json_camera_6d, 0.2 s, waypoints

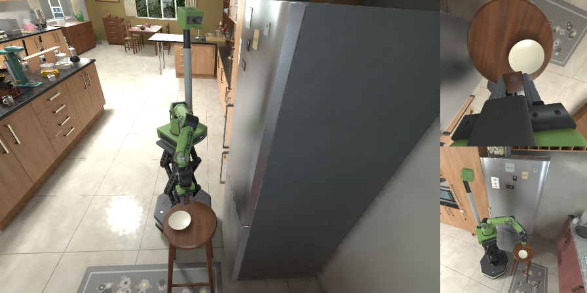R -191 307 1176, -5 82 57, -85 27 -46, 39. Camera 1875, 6 -81 -59
{"arm": {"position": [-0.191, 0.307, 1.176], "rotation": [0.528, 0.512, -0.678, -0.848, 0.266, -0.459], "gripper": 0.039}}

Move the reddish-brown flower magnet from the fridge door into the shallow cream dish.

{"arm": {"position": [-0.208, 0.358, 1.192], "rotation": [0.505, 0.520, -0.689, -0.861, 0.253, -0.441], "gripper": 0.029}}
